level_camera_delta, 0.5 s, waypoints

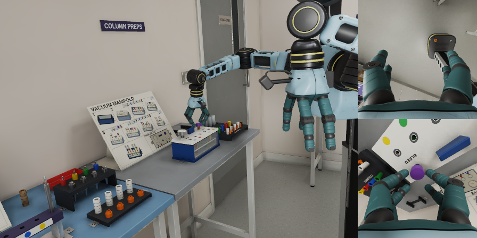R 57 331 1284, -5 99 16, -95 0 -31, 32, tips 19 -24 131, 19 24 131, -19 24 131, -19 -24 131. L 245 185 543, 0 100 0, 5 0 100, 112, tips 19 66 131, 19 -66 131, -19 -66 131, -19 66 131. Base. Camera 451, -2 23 97, 100 9 0

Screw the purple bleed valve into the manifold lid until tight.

R501502501500500500477t500505500i500494500m500492500r500507499 L500500500 B500500500
